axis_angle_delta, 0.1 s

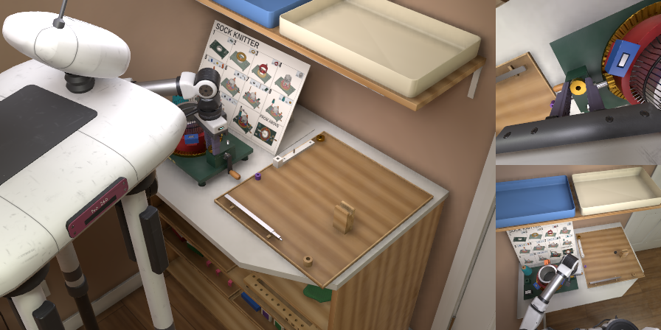R 600 36 104, 1 1 -100, 39 92 1, 25. Base. Camera -428 -785 1179, 62 42 -66, 55 -84 -2

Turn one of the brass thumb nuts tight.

position: 0.0 0.0 0.1; rotation: 0.05 0.03 -1.00 17.0; gripper: 4.0
base: 0.0 0.0 0.0
